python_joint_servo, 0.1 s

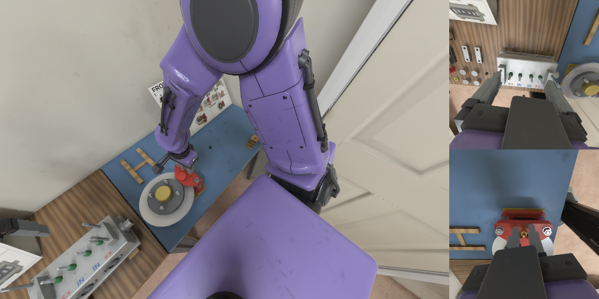R joints 155 -8 16 126 10 -32 99, 389 -141 128, 0 0 -100, -96 -27 0, 21. L joints 164 -7 -10 115 28 -60 0, 448 287 244, 0 0 -100, 0 -100 0, 94. Torso joints 757. Base. Head -46 56. Camera 99 -50 661, 39 -40 -83, -72 -70 0
right.servo_j([2.709, -0.147, 0.283, 2.207, 0.170, -0.552, 1.729])
right.gripper.move(0.021)
left.servo_j([2.859, -0.120, -0.179, 2.002, 0.491, -1.041, 0.002])
left.gripper.move(0.094)
torso.move(0.757)
base.move(0.000, 0.000, 0.000)
head.move(-0.800, 0.982)

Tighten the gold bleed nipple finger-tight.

right.servo_j([2.676, -0.028, 0.324, 2.204, -0.098, -0.576, 1.355])
left.servo_j([2.861, -0.120, -0.180, 2.001, 0.491, -1.046, 0.004])
torso.move(0.756)
head.move(-0.798, 0.981)
